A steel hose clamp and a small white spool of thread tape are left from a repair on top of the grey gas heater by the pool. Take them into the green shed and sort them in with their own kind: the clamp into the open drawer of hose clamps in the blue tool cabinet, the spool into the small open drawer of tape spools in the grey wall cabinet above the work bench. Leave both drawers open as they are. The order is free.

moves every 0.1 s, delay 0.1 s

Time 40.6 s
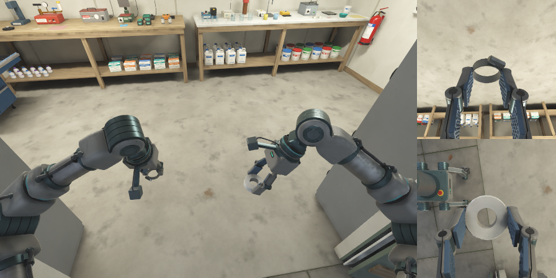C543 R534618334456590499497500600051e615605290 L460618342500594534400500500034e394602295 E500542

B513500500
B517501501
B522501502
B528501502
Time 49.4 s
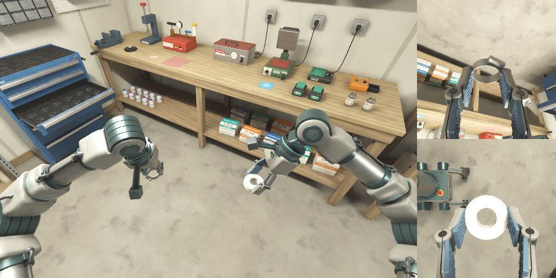C543 R534618334456590498497500600051e616605285 L460618342500594534400500500034e395602292 E500542

B569512526
B568512526
B565512524
B564511523
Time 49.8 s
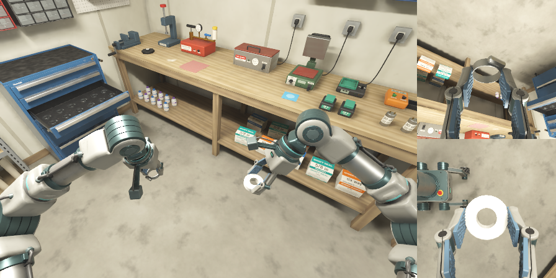C543 R533618334456590498497500600051e616605286 L460618342500594534400500500034e395602292 E500542

B563510523
B559510522
B557510522
B554509521
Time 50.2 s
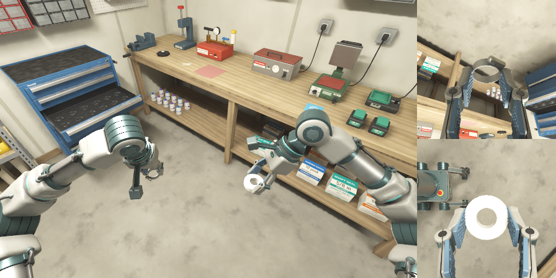C543 R534618334456590498497500600051e616605286 L460618342500594534400500500034e395602293 E500542

B552508519
B550508518
B547508517
B543507516
